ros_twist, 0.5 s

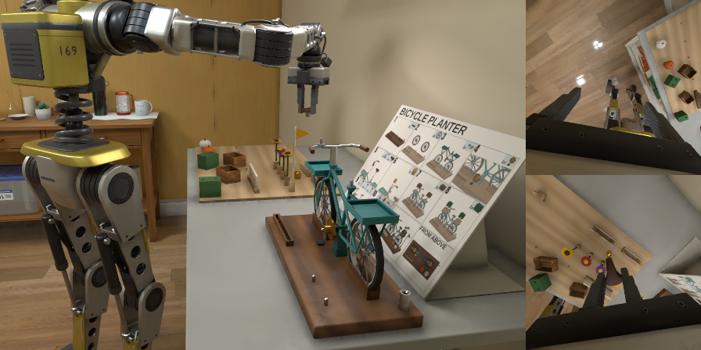R 426 -462 223, 0 0 -100, 1 -100 0, 28. L 355 195 381, 0 0 -100, 0 -100 0, 110. Base. Camera -682 -977 404, 82 49 -30, 52 -86 1

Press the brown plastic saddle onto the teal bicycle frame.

right_twist: {linear: {x: 0.000, y: 0.000, z: 0.000}, angular: {x: 0.00, y: 0.00, z: 0.00}}
right_gripper: {position: 0.017}
left_twist: {linear: {x: -0.001, y: 0.001, z: 0.000}, angular: {x: 0.00, y: 0.00, z: 0.00}}
left_gripper: {position: 0.110}
cmd_vel: {linear: {x: 0.000, y: 0.000}, angular: {z: -0.478}}
